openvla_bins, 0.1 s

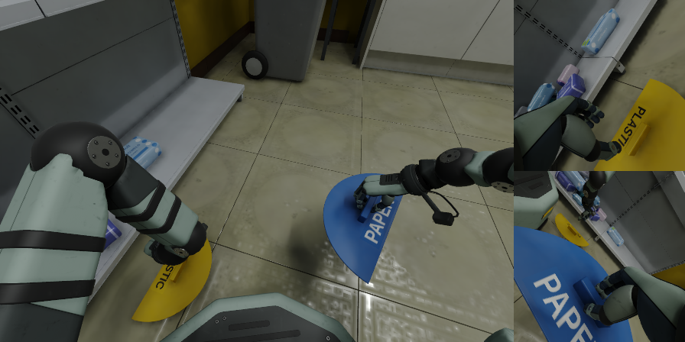R 272 89 550, 1 67 75, -91 -31 28, 11, tips 13 25 104, 17 50 105, 4 47 105, -11 44 102. L -255 239 638, -1 68 74, 88 35 -32, 44, tips 13 -11 104, 17 -67 105, 4 -68 106, -11 -68 102. Base. Head -6 48. Camera 784, 0 -67 -74

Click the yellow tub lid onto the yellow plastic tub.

121 112 123 128 132 132 0 127 128 128 128 128 128 128 128 128 128 128 128 128 136 136 128 128 128 139 128 128 128 128 128 128 128 128 128 128 128 128 128 128 128 128 128
